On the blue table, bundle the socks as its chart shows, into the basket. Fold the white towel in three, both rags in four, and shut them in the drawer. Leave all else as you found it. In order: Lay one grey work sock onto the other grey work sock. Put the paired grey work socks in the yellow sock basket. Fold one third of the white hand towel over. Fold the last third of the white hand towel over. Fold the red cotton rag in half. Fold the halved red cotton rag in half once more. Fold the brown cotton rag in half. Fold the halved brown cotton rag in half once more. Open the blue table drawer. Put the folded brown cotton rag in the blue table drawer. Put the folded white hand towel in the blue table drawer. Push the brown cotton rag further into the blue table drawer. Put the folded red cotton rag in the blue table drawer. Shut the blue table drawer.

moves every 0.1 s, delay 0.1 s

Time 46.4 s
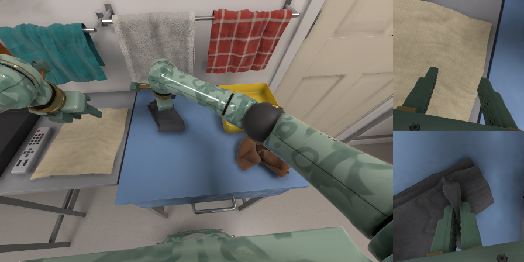C555 R464613362476590536474459587007e538566304 L414591329496591542600500509053e369551253 E495555

R500498501
R500498501500500500510
R500497501
hold
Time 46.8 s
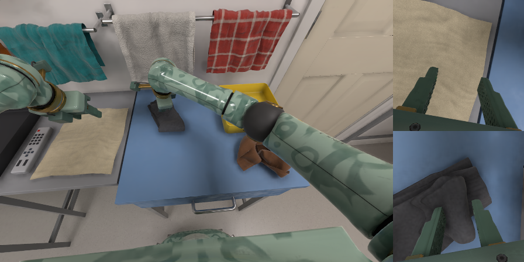C555 R464612362476590536474459587035e538566304 L414591329496591542600500509053e368551253 E495555

hold
hold
hold
R500492497500500500515
R501484495
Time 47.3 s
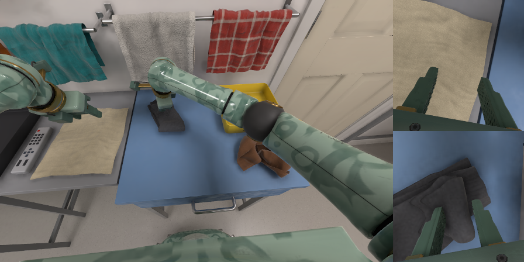C555 R464612362476590536474459587036e538565304 L414591329496591542600500509053e368551253 E495555

R503478493
R506476491500500500520
R509478488
R512482486
